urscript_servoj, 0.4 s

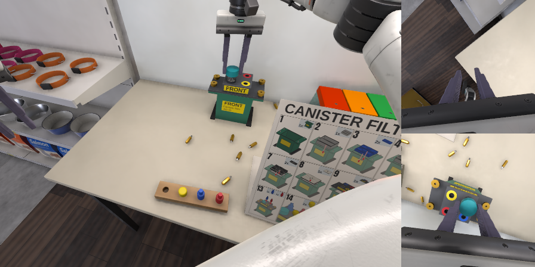R joints 105 32 -103 44 -77 96 -141, 610 -347 213, 0 0 -100, 46 89 0, 43. L joints 93 33 -77 61 85 -104 -131, 588 273 198, 0 0 -100, 36 -93 0, 34. Torso joints 393. Base. Head -23 49. Camera 142 -30 510, 61 -26 -75, -39 -92 0
servoj([1.8405, 0.5515, -1.8026, 0.7691, -1.3492, 1.6796, -2.4666]) # right
rq_move(169) # right
servoj([1.6260, 0.5706, -1.3510, 1.0633, 1.4897, -1.8114, -2.2861]) # left
rq_move(187) # left
set_torso([0.393])
set_base([0.000, 0.000, 0.0000])
set_head([-0.3986, 0.8488])

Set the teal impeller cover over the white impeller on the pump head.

servoj([1.8210, 0.5760, -1.8217, 0.8231, -1.3451, 1.6318, -2.4414]) # right
rq_move(186) # right
servoj([1.6256, 0.5710, -1.3510, 1.0642, 1.4896, -1.8111, -2.2856]) # left
set_base([0.000, 0.000, 0.0002])
